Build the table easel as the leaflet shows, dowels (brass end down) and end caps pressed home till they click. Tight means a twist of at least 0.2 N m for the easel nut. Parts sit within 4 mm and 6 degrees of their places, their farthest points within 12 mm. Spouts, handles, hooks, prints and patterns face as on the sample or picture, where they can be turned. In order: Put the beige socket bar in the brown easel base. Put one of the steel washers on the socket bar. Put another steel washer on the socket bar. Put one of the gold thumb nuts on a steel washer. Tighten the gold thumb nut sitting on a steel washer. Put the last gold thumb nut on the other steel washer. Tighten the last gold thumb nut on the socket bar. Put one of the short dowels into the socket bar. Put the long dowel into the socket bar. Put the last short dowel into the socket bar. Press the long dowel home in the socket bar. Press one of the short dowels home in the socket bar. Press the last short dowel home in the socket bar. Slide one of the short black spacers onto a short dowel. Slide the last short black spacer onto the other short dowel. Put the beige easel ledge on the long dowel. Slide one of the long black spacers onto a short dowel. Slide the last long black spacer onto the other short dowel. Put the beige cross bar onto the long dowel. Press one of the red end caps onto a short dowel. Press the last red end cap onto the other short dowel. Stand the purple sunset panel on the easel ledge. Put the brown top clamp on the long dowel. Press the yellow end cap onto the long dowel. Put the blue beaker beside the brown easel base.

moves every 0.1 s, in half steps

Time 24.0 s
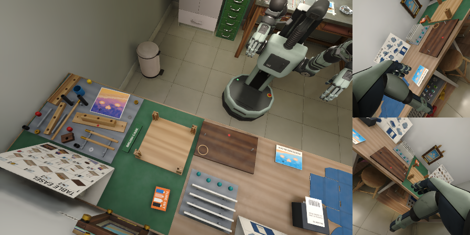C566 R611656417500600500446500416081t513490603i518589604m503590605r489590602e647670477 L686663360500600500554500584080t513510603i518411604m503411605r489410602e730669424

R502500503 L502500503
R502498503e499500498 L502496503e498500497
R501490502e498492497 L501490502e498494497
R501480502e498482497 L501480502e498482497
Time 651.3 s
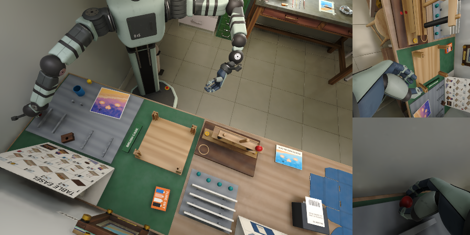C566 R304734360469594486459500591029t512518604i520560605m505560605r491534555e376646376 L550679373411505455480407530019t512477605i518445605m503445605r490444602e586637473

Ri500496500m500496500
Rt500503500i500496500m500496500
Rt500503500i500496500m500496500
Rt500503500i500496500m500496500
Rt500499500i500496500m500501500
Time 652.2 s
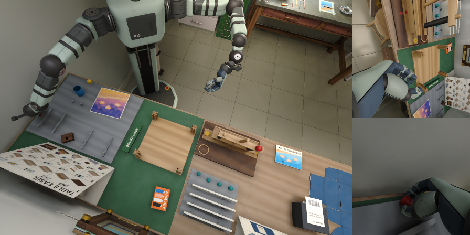C566 R304734360469594486459500591019t513523604i520555605m505555604r491534554e376646376 L550679373411505455480407530019t512477605i518445605m503445605r490444602e586637473

Ri499493498m500494498
R500496503r500500498
R500492503t501512497m500493498r500500498
R500484503r500500498
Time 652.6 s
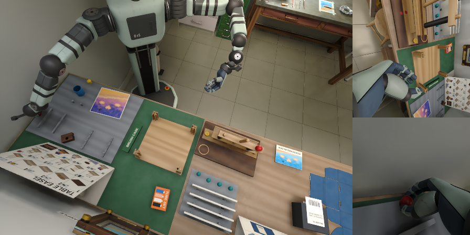C566 R304734360469594486459500591019t513523604i520555605m505555605r491534552e376646376 L550679373411505455480407530019t512477605i518445605m503445605r490444602e586637473

R501474501t501513496i499493498r500500498
R501464501t501514496i499492498r500501498
R500460503m500493497r500501498
R500466503r500501498
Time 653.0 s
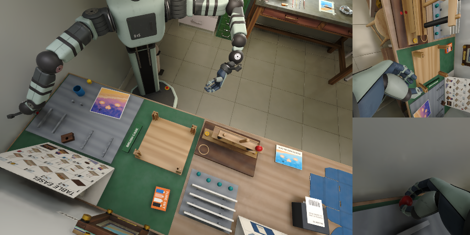C566 R304727360469594486459500591019t513523604i520555605m505555605r491535549e376640376 L550679373411505455480407530019t512477605i518445605m503445605r490444602e586637473

R501478501t501515496
R499488501r500501499
Rm499492497r500501499
hold
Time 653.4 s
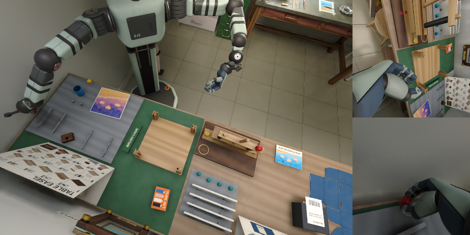C566 R303724360469594486459500591019t513524604i520555605m505555605r491536547e376637376 L550679373411505455480407530019t512477605i518445605m503445605r490444602e586637473

Rt502516495i498491498
R503498503t502517494i498491497
R507496504
R512492505
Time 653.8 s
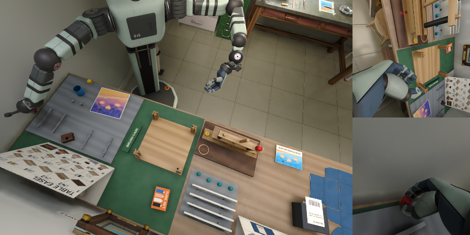C566 R304724360469594486459500591018t513524604i520555605m505555605r491536547e377637376 L550679373411505455480407530019t512477605i518445605m503445605r490444602e586637473

R523486510e518476492
R533482514e525464493
R543476518
R551472521
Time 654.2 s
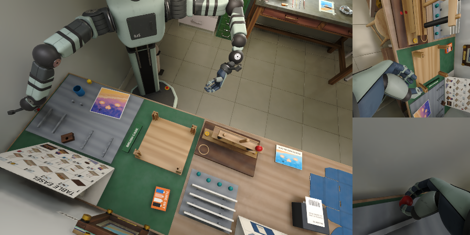C566 R310721363468594486459500591018t513524604i519555605m505555605r491536547e381629375 L550680373411505455480407530019t512477605i518445605m503445605r490444602e586637473

R555470520
R553470521
R541476518t501516495i499490497m500491496
R526484513
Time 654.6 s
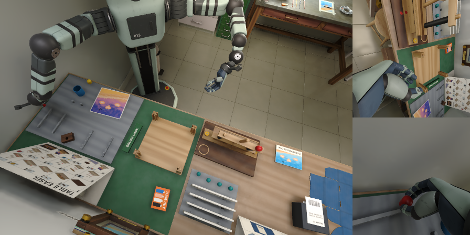C566 R321715366468594486459500591018t513524604i520555605m505555605r491536547e386618376 L550679373411505455480407530019t512477605i518445605m503445605r490444602e586637473

hold
R503498503
hold
hold
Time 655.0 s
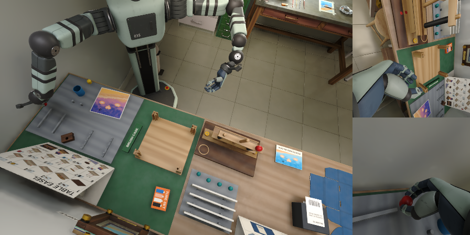C566 R322714367468594486459500591018t513524604i520555605m505554605r491536547e387617376 L550679373411505455480407530019t512477605i518445605m503445605r490444602e586637473

hold
B504505500
B510513500
B518523501
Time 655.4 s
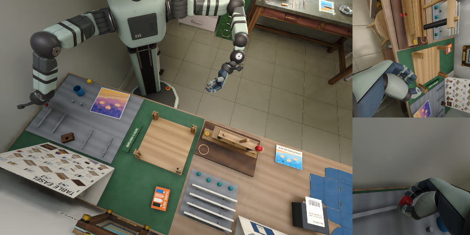C566 R325715366469594486459500591018t513524604i520555605m505554605r491536547e389617375 L552679372411505455479407530019t512477605i518445605m503445605r490444602e588637472

B525531501
B531539501
B536545501
R500498503500498500500 B540550502
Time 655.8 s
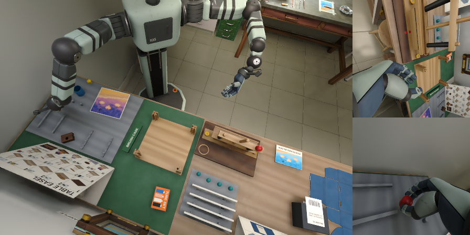C566 R348714358469594486459500591018t513524604i520555605m505554605r491536547e409617368 L575680365411505454480407530019t512477605i518445605m503445605r490444602e607637466

B541552502
B541552501
B540551501
B539548502
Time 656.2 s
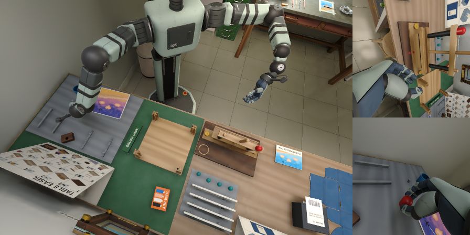C566 R375714349469594485458500591018t513524604i520555605m505554605r491536547e435617359 L602680357411504454480407530019t512477605i518445605m503445605r490444602e634637458

B535543502
B529537501
Rt500516495 B523530500
B516520500
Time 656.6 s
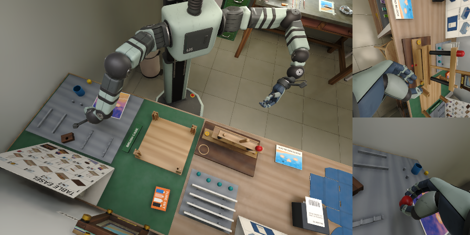C566 R393714342468594485457500591018t512524604i520555605m505554605r491536547e455617352 L621680351412504454480407530019t512477605i518445605m503445605r490444602e653637452

B509511501
hold
hold
hold
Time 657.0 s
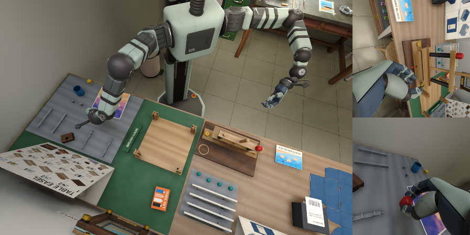C566 R394714342469594485457500590018t512524604i520554605m505554605r491536547e459617351 L622679351412505453479407530019t512477605i518445605m503445605r490444602e657637451

hold
hold
hold
hold
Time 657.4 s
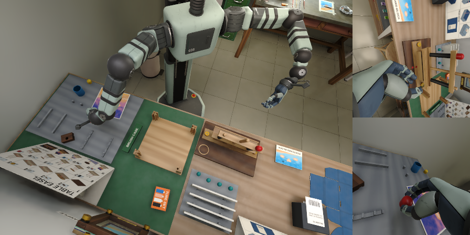C566 R395714341469594485457500590018t512524604i520554605m505554605r491536547e459617351 L622680350412504453480407529019t512477605i518445605m503445605r490444602e657637451

hold
hold
hold
R514496499500494500500
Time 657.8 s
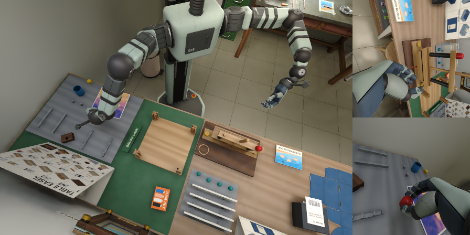C566 R395714341469594485457500590018t512524604i520554605m505554605r491536547e459617351 L622679350412505453480407530019t512477605i518445605m503445605r490444602e657637451

R531492496500488497500
R553484489500478497500
R572480487500472497500
R584478485501466496500
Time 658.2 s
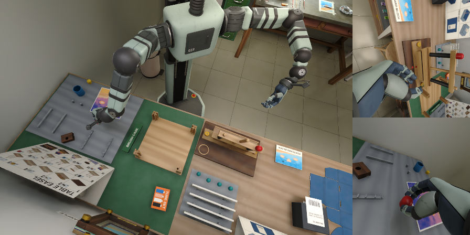C566 R405711339473594481445501583018t512524604i520554605m505554605r491536547e466611352 L622679350412505453480407530019t512477605i518445605m503445605r490444602e657637451

R589478484500464494500
R589478484500464494500
R589478484501464493500
R589478484501462493500
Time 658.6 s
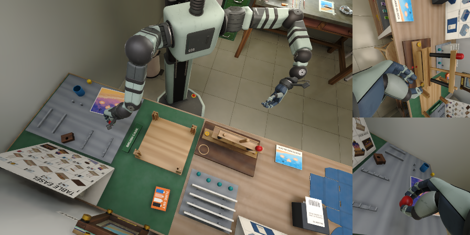C566 R427706335484595475423503563018t512524604i520554605m505554605r491536547e477601355 L622680350412505453480407530019t512477605i518445605m503445605r490444602e657637451

R589478484500462494500
R589478484500464494500
R588478481500464494500t502516495
R587478480500464494500
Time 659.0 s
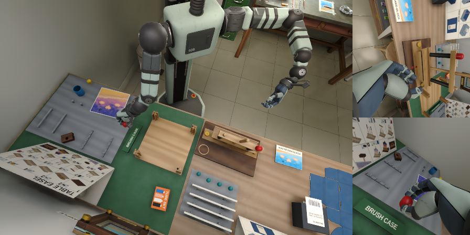C566 R447702331494596472408506540018t512524604i520554605m505554605r491536547e488594360 L622680350412504453480407530019t512477605i518445605m503445605r490444602e657637451

R587480482501464493500
R587480482501464493500
R587478482500464494500
R586478481500464494500
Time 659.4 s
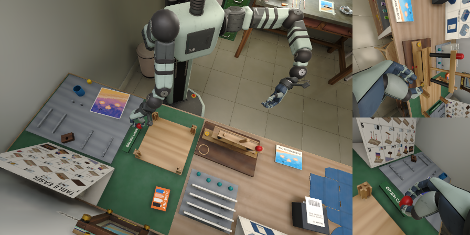C566 R466697327506596472402510515018t512524604i520554605m505554605r491536547e497589367 L622680350412504453480407530019t512477605i518445605m503445605r490444602e657637451

R588480481500462494500
R587480480500462494500
R586478481501464496500
R586478481501464493500
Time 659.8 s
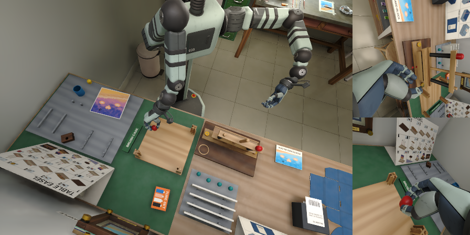C566 R483694323514596475401513491018t512524604i520554605m505554605r491536547e505585374 L622680351412504453480407530019t512477605i518445605m503445605r490444602e657637451

R586478481501464493500
R587478480500462494500
R587478480500462494500
R586480481500464494500
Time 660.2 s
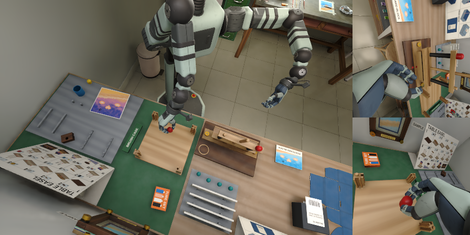C566 R502689319524595481408516465018t512524604i520554605m505554605r491536547e509583379 L622680351412504453480407530019t512477605i518445605m503445605r490444602e657637451

R588478481501464493500e520500516
R590478480501462493500e509500505
R587478480500464494500e495502493
R587480480500464494500
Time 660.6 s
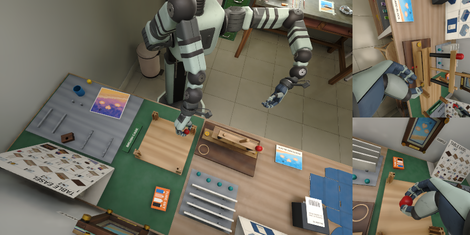C566 R522684315532594489421520441018t512524604i520554605m505554605r491536547e510583381 L623680351412504453480407530019t512477605i518445605m503445605r490444602e657637451

R586480481500464494500
R587478480500464494500
R588478481501464493500
R584480483501464493500
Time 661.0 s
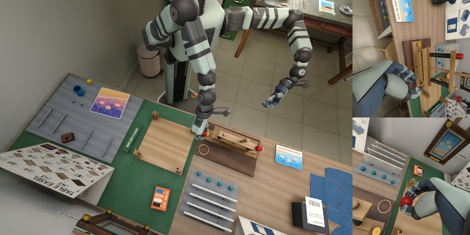C566 R542680311537593499440523423018t512524604i520554605m505554605r491536547e512584380 L622680351412504453480407530019t512477605i518445605m503445605r490444602e657637451

R577480481500466494500
R567482483500472494500
R556486487500476494500
R539490493500482497500
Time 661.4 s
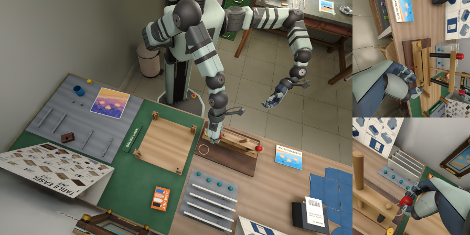C566 R558677307540591509461525411018t512524604i520554605m505554605r491536547e515587378 L622680350412504453480407530019t512477605i518445605m504445605r490444602e657637451

R523492496499490499500t503516495
R508496500
R501498501
hold
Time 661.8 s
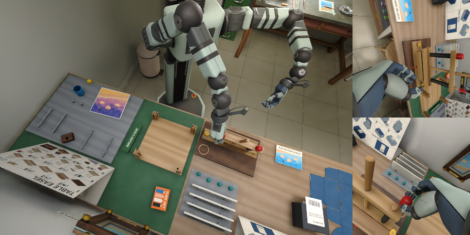C566 R561676307539591509464525410018t513523604i520554605m505554604r491536547e516588377 L622680351412504453480407530019t512477605i518445605m503445605r490444602e657637451

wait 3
R494498500
R492498500
hold
R496498502500498500500
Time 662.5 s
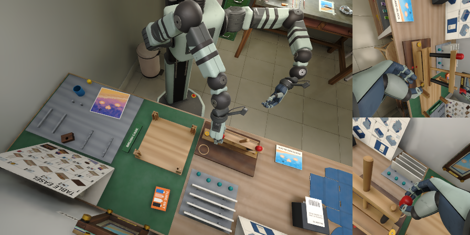C566 R560676307539591509463525410018t513523604i520554605m505554604r491536547e515588377 L622680351412504453480407530019t512477605i518445605m503445605r490444602e657637451

hold
Rt501516495
R499500501
R500500503
R504500504500502497500
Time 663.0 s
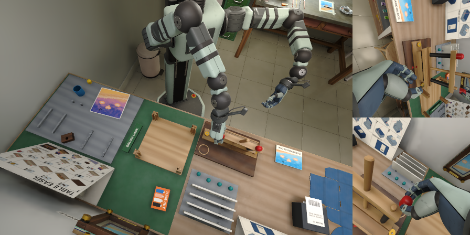C566 R560676307539591510464525410018t513523604i520554605m505554604r491536547e515588377 L622680351412504453480407530019t512477605i518445605m503445605r490444602e657637451

R506500505
R506500505
R509500505499500499500
R509500505
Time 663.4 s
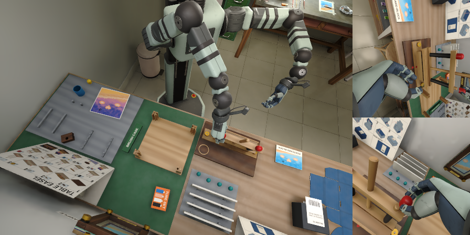C566 R562676308540591509464525410018t513523604i520554605m505554604r491536547e516588377 L622680351412504453480407530019t512477605i518445605m503445605r490444602e657637451

R509500505499500499500
R506500505e501506493
R506500505e497506489
R504502504499502499500t500516495e498506490
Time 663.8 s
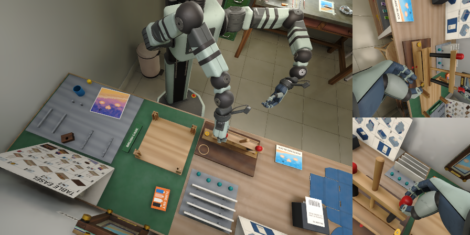C566 R564677309541591509464525410018t513523604i520554605m505554604r491536547e516589377 L622680351412504453480407530019t512477605i518445605m503445605r490444602e657637451

R502506504
R500508506
R499508504
R499510504
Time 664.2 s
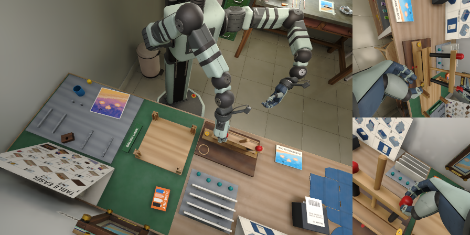C566 R565678309542591508463525410018t512524604i520554605m505554604r491536547e516590376 L622680351412504453480407530019t512477605i518445605m503445605r490444602e657637451

R499510504
R497508503
R497506503
R497504503
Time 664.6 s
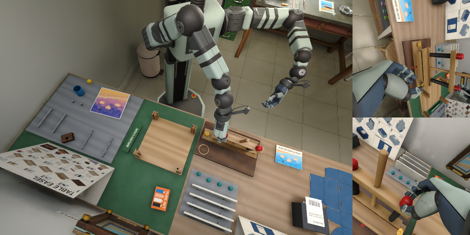C566 R566680310542591508463525410018t512523604i520554605m505554604r491536547e517590376 L622680351412504453480407530019t512477605i518445605m503445605r490444602e657637451

hold
hold
R497504503t503525491i498486495m500487494
R497506503t503529488i497483494m500485493
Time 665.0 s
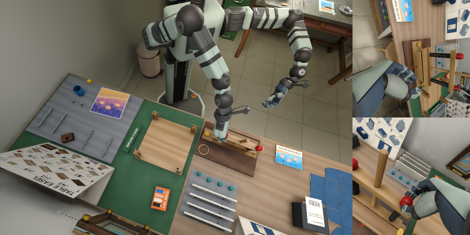C566 R566680310542591507463524410018t512523604i520554605m505554604r491536547e517590376 L622680351412504453480407530019t512477605i518445605m503445605r490444602e657637451

R496508504t504531487i497482493m500484493
R497512506
R497516506t504532486
R497518506503498500500
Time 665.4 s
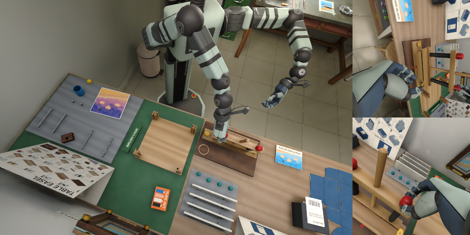C566 R565681310542591507463524410018t513523604i519553605m507553604r491536547e517591375 L622679351412504453480407530019t512477605i518445605m503445605r490444602e657637451

R499520507
R499524507
hold
Rt504534484i499485494m497486494
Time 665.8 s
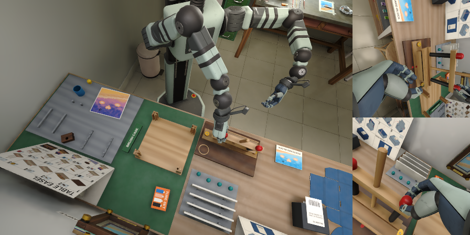C566 R565681310542590507464524410018t513523604i519553605m507553604r491536547e517591375 L622679351412504453480407530019t512477605i518445605m503445605r490444602e657637451

hold
hold
hold
R499500499500500500500
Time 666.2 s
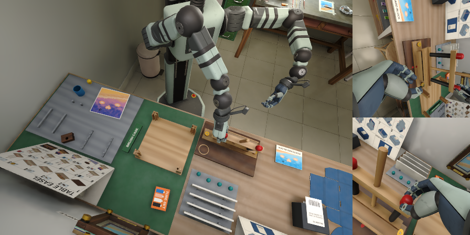C566 R565681310542590507464524410016t515524604i521553605m504553604r491536547e517591375 L622680351412504453480407530019t512477605i518445605m503445605r490444602e657637450

hold
hold
hold
hold
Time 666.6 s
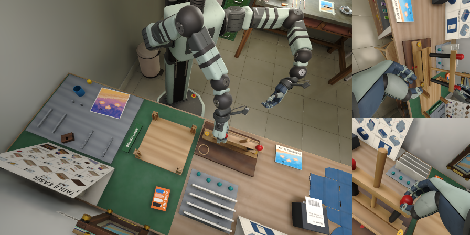C566 R565681309542590507464524410016t515525604i521554605m503554604r491536547e517591375 L622680351412504453480407530019t512477605i518445605m503445605r490444602e657637451

R497498503
hold
R497500500
hold
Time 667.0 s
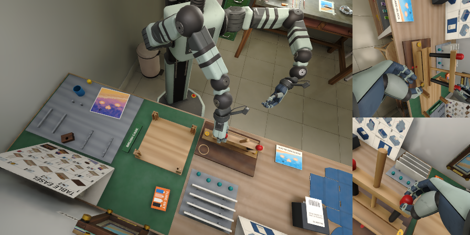C566 R565681309542590507464524410016t514525604i521554605m503554605r491536547e517590375 L622680351412504453480407530019t512477605i518445605m503445605r490444602e657637451

R497498503
hold
Rt503531486m501484493
hold
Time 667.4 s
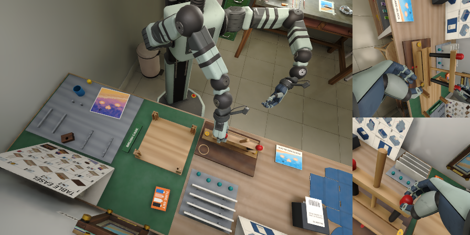C566 R565681309542590507464524410016t514525604i521554605m504554605r491536547e517590375 L622680351412504453480407530019t512477605i518445605m504445605r490444602e657637451

Rt502528488i497485495m501485493
Rt501513496i498493498m500493497
Rt500499500i499500500m499500500
Ri500501500m499501500
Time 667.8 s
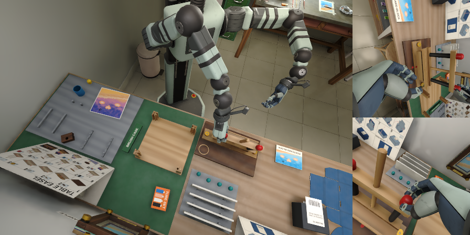C566 R565681309542590507464524410018t515524604i521555605m504554605r491536547e516590375 L622680351412504453480407530019t512477605i518445605m503445605r490444602e657637451

hold
Rt500500499m500501500
Rt500499500i500501500m500502500
Rt500494500i500505500m500507500r500499501
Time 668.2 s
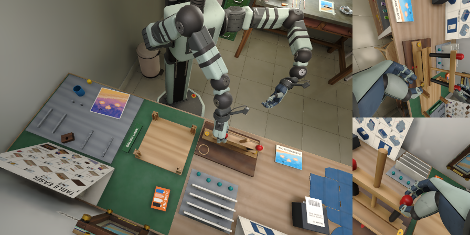C566 R565681309542590507464524410021t514522604i522556605m503556605r491536547e517590375 L622680351412504453480407530019t512477605i518445605m503445605r490444602e657637451

Rt499491501i499509500m501511500r500499504
Rt499493501i499507500m501508500r500498505
Rt499497500m502503500r500498505
Ri499500500m501499500r500499505
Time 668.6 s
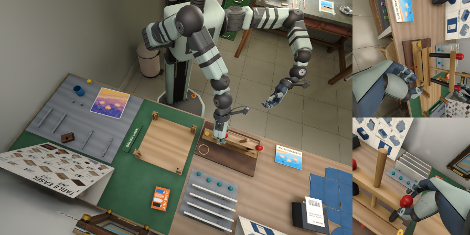C566 R565681309542590507464524410037t514515605i521564605m504565605r492534551e517590375 L622680351412504453480407530019t512477605i518445605m503445605r490444602e657637451

hold
R494504503t499500500
R493510507501500501500t499500500i500499500r500500501
R489498506t499504500i500496500m500497500r500500501
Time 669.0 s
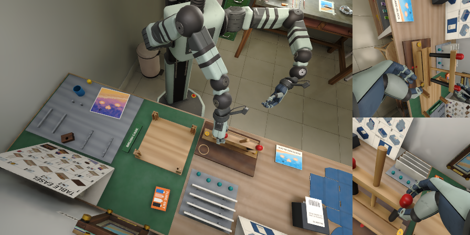C566 R565682310542590508464524410036t513515604i520563605m505564605r491534555e517591375 L622680351412504453480407530019t512477605i518445605m503445605r490444602e657637451

R485476502501498501500i500495500m500495500
R483464498501496501500t500504500i500495500
R484464496503492506500t500504500i500495500m500495500
R494474495503486511500i500495500m500496500
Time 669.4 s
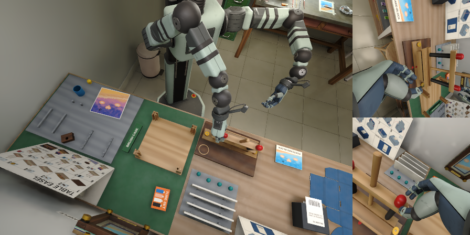C566 R562677310541591509465525410027t512519604i520558605m505559605r491534556e514588377 L622680351412504453480407530019t512477605i518445605m503445605r490444602e657637451

R504482493505480515500t500503500i500494500m500496500
R507492493506476520500t500503500i500494500m500495500
R508494494507474522500t500503500i500494500
R508494494506474520500t500504500i500494500m500496500
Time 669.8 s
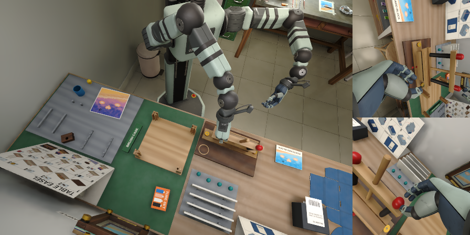C566 R563674308524595519478525406017t513523604i520551606m505553605r491534556e518590377 L623680350412504453480407530019t512477605i518445605m503445605r490444602e657637451

R508494494506476520500t500504500i500494500m500495500
R504494496505482515500t500504500i500494500
R503496500503486511500t500504500i500494499m500495500
R500496500t500504500m500495500
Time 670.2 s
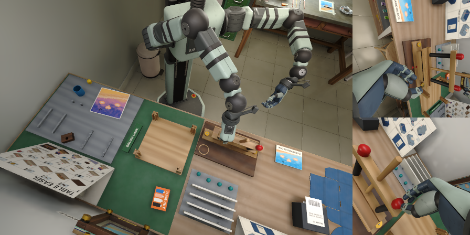C566 R565673307510596525488526404007t513527604i520544606m505548605r491534556e522593376 L622680350412504453480407530019t512477605i518445605m503445605r490444602e657637451

Rt500504500m500495500
Rt500504500i500499500m500495500
Rt500504500
Rt500504500
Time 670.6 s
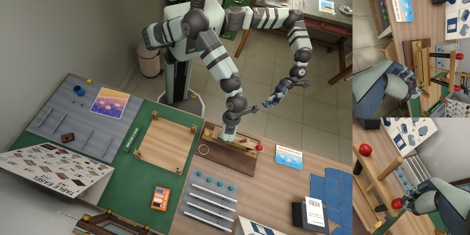C566 R565673307509596526489526404000t513531604i520542605m505543605r491534556e522594376 L622680351412504453480407530019t512477605i518445605m503445605r490444602e657637451

Rt500504500
Rt500504500
R497502500t500506498i499497499m500497498r500500499
R497506500t502516493i497492497m499492496r500500498
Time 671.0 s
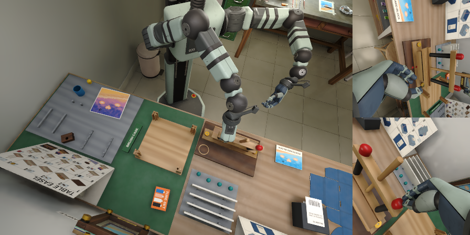C566 R565673307509596525489526404000t513534605i520542605m505542605r491534556e522594376 L622680351412504453480407530019t512477605i518445605m503445605r490444602e657637451

R497508500499498499500r500500497
R497508503t501506498i499496499m500497499
R497506503t500501500i500498499m501500500r500500498
Rr500500498
